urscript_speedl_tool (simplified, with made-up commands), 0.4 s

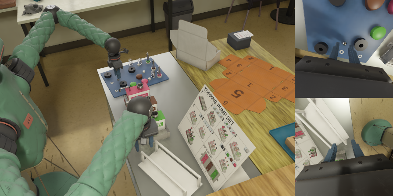R -66 880 678, 0 100 0, -95 0 -32, 46. L -244 1032 1342, 0 100 0, 47 0 -88, 29. Camera 1082, -4 68 74, 100 6 0

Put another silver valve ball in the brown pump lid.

right: speedl(in_tool([0.001, 0.000, 0.000, 0.00, 0.00, 0.00]), a=5)
right: rq_move(149)
left: speedl(in_tool([-0.001, 0.004, 0.000, 0.00, 0.00, 0.00]), a=5)
left: rq_move(188)
